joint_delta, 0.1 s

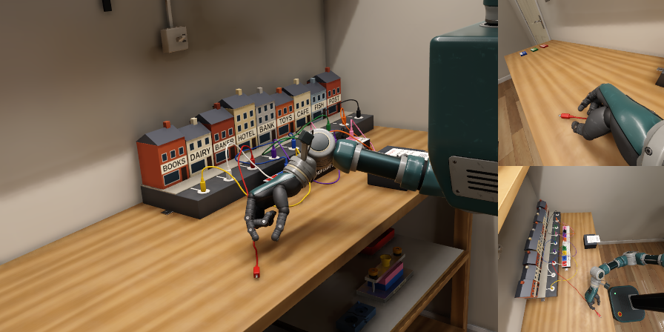R joints 23 29 -23 95 79 -69 5, 501 -30 58, -37 61 -70, 86 51 0, 13, tips 15 27 125, 15 66 125, 7 43 75, -10 40 66, -22 39 60. Torso joints 694. Base. Camera -161 753 550, 63 -71 -32, -77 -64 -8

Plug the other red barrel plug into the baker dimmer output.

R513483479452526478426500t500500500i499500500m500500500r500500499l500500500 B500500500
